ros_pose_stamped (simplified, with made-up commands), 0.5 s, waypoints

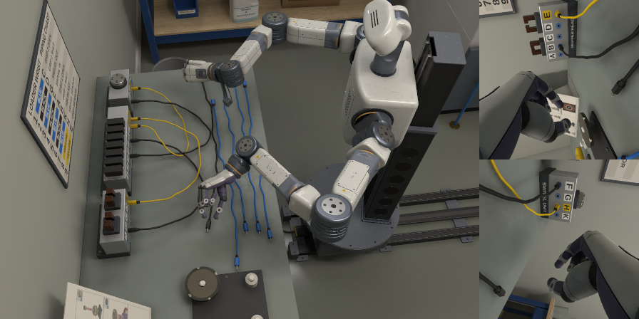R 687 -100 112, 35 -77 -54, 93 36 9, 9, tips 15 30 124, 15 64 125, 6 43 74, -10 40 66, -22 39 59. L 533 474 112, -2 84 -54, -99 -8 -9, 9, tips 15 -30 124, 16 -64 125, 6 -43 74, -10 -40 66, -22 -39 59. Base. Camera 353 1097 1322, 8 -56 -82, -99 -12 -2
right_pose: {position: {x: 0.6869, y: -0.0996, z: 0.1116}, orientation: {x: 0.514, y: 0.712, z: -0.238, w: 0.416}}
right_gripper: {position: 0.0086}
right_thumb: {thumb_x: 0.0152, thumb_y: 0.0300, thumb_z: 0.1238}
right_index: {index_x: 0.0153, index_y: 0.0637, index_z: 0.1252}
right_middle: {middle_x: 0.0063, middle_y: 0.0434, middle_z: 0.0743}
right_ring: {ring_x: -0.0097, ring_y: 0.0401, ring_z: 0.0657}
right_little: {little_x: -0.0217, little_y: 0.0393, little_z: 0.0590}
left_pose: {position: {x: 0.5327, y: 0.4739, z: 0.1119}, orientation: {x: -0.661, y: 0.577, z: 0.324, w: 0.353}}
left_gripper: {position: 0.0093}
left_thumb: {thumb_x: 0.0147, thumb_y: -0.0296, thumb_z: 0.1242}
left_index: {index_x: 0.0157, index_y: -0.0642, index_z: 0.1251}
left_middle: {middle_x: 0.0063, middle_y: -0.0435, middle_z: 0.0738}
left_ring: {ring_x: -0.0099, ring_y: -0.0404, ring_z: 0.0662}
left_little: {little_x: -0.0217, little_y: -0.0393, little_z: 0.0594}
base: {forward: 0.0000, left: 0.0000, turn_left: 0.000}

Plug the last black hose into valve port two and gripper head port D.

right_pose: {position: {x: 0.6873, y: -0.0989, z: 0.1111}, orientation: {x: 0.514, y: 0.711, z: -0.239, w: 0.415}}
right_gripper: {position: 0.0088}
right_thumb: {thumb_x: 0.0152, thumb_y: 0.0301, thumb_z: 0.1238}
right_index: {index_x: 0.0153, index_y: 0.0634, index_z: 0.1252}
right_middle: {middle_x: 0.0062, middle_y: 0.0431, middle_z: 0.0743}
right_ring: {ring_x: -0.0104, ring_y: 0.0399, ring_z: 0.0661}
right_little: {little_x: -0.0213, little_y: 0.0394, little_z: 0.0587}
left_pose: {position: {x: 0.5331, y: 0.4747, z: 0.1111}, orientation: {x: -0.661, y: 0.578, z: 0.324, w: 0.353}}
left_gripper: {position: 0.0096}
left_thumb: {thumb_x: 0.0141, thumb_y: -0.0288, thumb_z: 0.1242}
left_index: {index_x: 0.0153, index_y: -0.0637, index_z: 0.1251}
left_middle: {middle_x: 0.0062, middle_y: -0.0435, middle_z: 0.0740}
left_ring: {ring_x: -0.0100, ring_y: -0.0403, ring_z: 0.0654}
left_little: {little_x: -0.0213, little_y: -0.0391, little_z: 0.0589}
base: {forward: -0.0162, left: -0.0040, turn_left: -0.065}
